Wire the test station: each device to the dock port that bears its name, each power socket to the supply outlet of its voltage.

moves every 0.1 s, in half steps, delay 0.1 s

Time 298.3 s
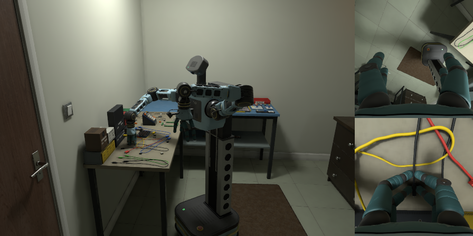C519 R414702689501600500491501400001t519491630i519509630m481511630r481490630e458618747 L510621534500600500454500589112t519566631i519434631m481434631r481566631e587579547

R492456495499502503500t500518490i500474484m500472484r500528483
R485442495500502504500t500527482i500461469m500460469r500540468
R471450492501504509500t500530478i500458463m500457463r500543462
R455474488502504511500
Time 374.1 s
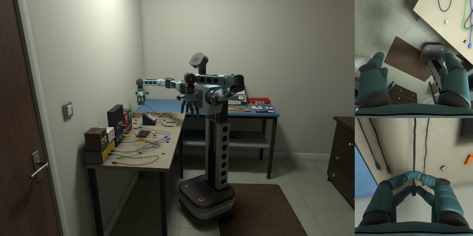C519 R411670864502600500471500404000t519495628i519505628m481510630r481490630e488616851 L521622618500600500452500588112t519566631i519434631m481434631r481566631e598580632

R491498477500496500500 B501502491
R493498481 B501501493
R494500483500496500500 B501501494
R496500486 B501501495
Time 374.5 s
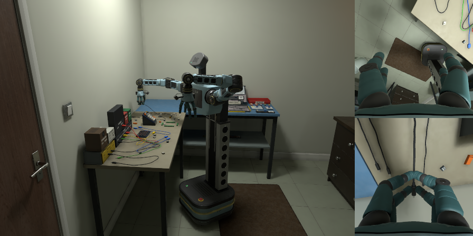C519 R411670864502600500471501404000t519495628i519505628m481510630r481490630e488616850 L517622618500600500455500589112t519566631i519434631m481434631r481566631e595580631

R498500489 B501501496
R502500492 B501500497
R503500493
R502500492498498501500 B500500499
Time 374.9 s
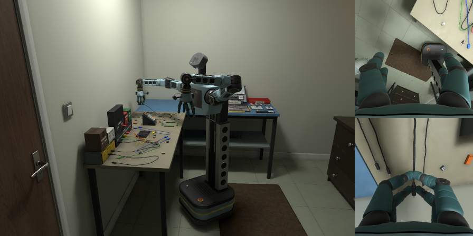C519 R411670864502600500471501404000t519495628i519505628m481510630r481490630e488616850 L515622619500600500456500590112t519566631i519434631m481434631r481566631e593580630

R497500488 B500501496
R493498481500496500500 B501501492
R488498472500494500500 B502502488
R481500465500492500500 B502503485
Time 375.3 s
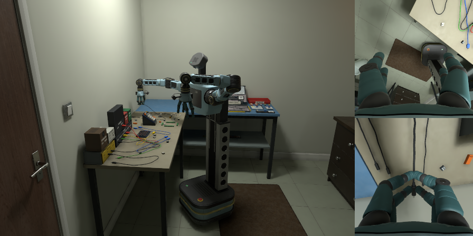C519 R411670864502600499471500404000t519495628i519505628m481510630r481490630e488616850 L514622619500600500457500590112t519566631i519434631m481434631r481566631e592580629

R475500459500492500500 B503503481
R472498454501490502500 B503503479
R469500453501490502500 B503503479
R468500452500490500500 B503504479
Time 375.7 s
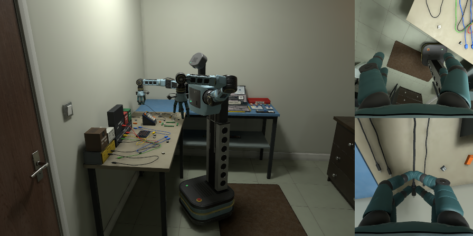C519 R411670865502600500471500404000t519495628i519505628m481510630r481490630e488616849 L506622620500600500462500593112t519566631i519434631m481434631r481566631e585580626

R471500452500490500500e442500456 B503504479
R472498454500490500500e443500457 B503503480
R477498458499490503500e449496459 Le479482508 B503502483
R481500465 B502502486
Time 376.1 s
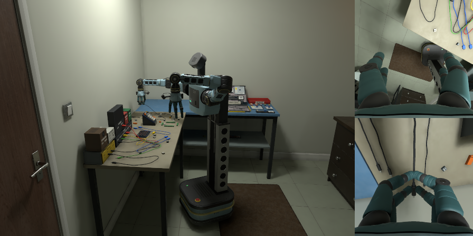C519 R412670865502600500471501404000t518495628i519505628m481510630r481490630e488615848 L498622622500600500468500595112t519566631i519434631m481434631r481566631e577579623

R486500473500494500500 B501502490
R495498480 B501501493
R502498487500498500500
hold
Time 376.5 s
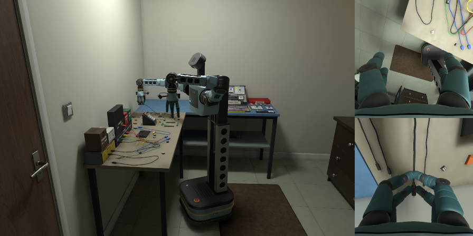C519 R411670865502600500471500404000t518495628i519505628m481510630r481490630e488615847 L494622624500600500471500596112t519566631i519434631m481434631r481566631e573579622

R507500496
hold
hold
hold
R509498495 L504504500
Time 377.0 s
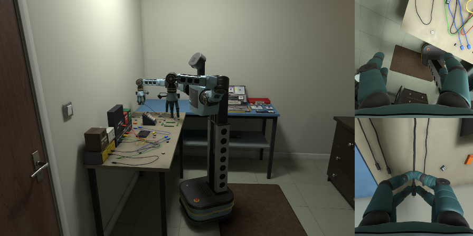C519 R411670865502600500471500404000t518495628i519505628m481510630r481490630e488615847 L494622624500600500471500596112t519566631i519434631m481434631r481566631e573579622

R506488494501500502500
R505474492501502506500
R504452491504504510500
R503438489503504512500
